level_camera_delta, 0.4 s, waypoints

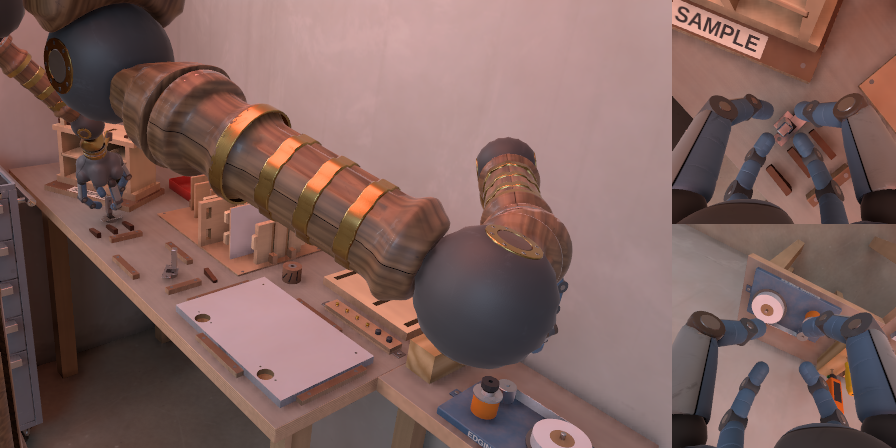R 343 529 844, 30 95 9, -33 1 94, 65, tips 0 -43 179, 43 0 179, 0 43 179, -43 0 179. L -587 753 1700, 0 91 42, 69 -31 66, 42, tips 0 31 178, 31 0 179, 0 -31 179, -31 0 179. Base. Camera 822, 4 41 91, 99 -10 0

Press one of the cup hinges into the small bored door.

R500500500500500500501t500500500i500500500m500500500r500500500 L500500500500500500486t500494500i492500500m500508500r508500500 B500500500
